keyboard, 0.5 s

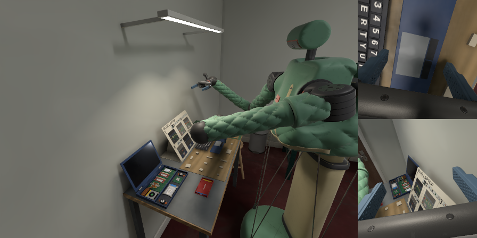R 143 297 1375, -73 14 -67, -68 -2 73, 110. L 304 718 1209, 7 99 12, 89 -1 -46, 91. Base. Camera 771, -2 38 92, 100 6 0

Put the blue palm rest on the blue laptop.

L> f21
